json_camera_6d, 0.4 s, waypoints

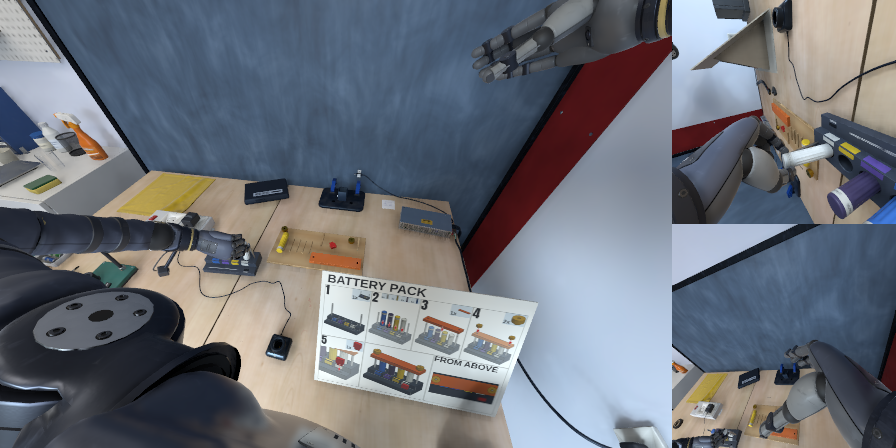R 211 -225 322, -78 23 58, 29 -69 67, 96, tips 15 -12 123, 21 106 124, 4 106 125, -13 107 122, -28 104 102. L -298 67 730, 30 -10 95, -88 -42 23, 9, tips 15 -29 124, 15 -63 126, 6 -44 67, -10 -42 59, -22 -41 54. Base. Head 29 46. Camera 683, 0 -70 -72
{"right": {"position": [0.211, -0.225, 0.322], "rotation": [-0.549, -0.691, -0.470, 0.292, -0.686, 0.667], "gripper": 0.096, "thumb": [0.015, -0.012, 0.123], "index": [0.021, 0.106, 0.124], "middle": [0.004, 0.106, 0.125], "ring": [-0.013, 0.107, 0.122], "little": [-0.028, 0.104, 0.102]}, "left": {"position": [-0.298, 0.067, 0.730], "rotation": [-0.376, 0.902, 0.210, -0.876, -0.420, 0.235], "gripper": 0.009, "thumb": [0.015, -0.029, 0.124], "index": [0.015, -0.063, 0.126], "middle": [0.006, -0.044, 0.067], "ring": [-0.010, -0.042, 0.059], "little": [-0.022, -0.041, 0.054]}, "base": [0.000, 0.000, 0.000], "head": [0.498, 0.798]}

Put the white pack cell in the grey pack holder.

{"right": {"position": [0.211, -0.225, 0.322], "rotation": [-0.549, -0.691, -0.470, 0.291, -0.685, 0.667], "gripper": 0.096, "thumb": [0.015, -0.012, 0.123], "index": [0.021, 0.106, 0.124], "middle": [0.004, 0.106, 0.125], "ring": [-0.013, 0.107, 0.122], "little": [-0.028, 0.104, 0.102]}, "left": {"position": [-0.307, 0.070, 0.738], "rotation": [-0.312, 0.932, 0.184, -0.882, -0.356, 0.309], "gripper": 0.000, "thumb": [0.016, -0.035, 0.123], "index": [0.016, -0.056, 0.124], "middle": [0.006, -0.044, 0.066], "ring": [-0.010, -0.042, 0.059], "little": [-0.021, -0.040, 0.054]}, "base": [0.000, 0.000, 0.000], "head": [0.498, 0.798]}
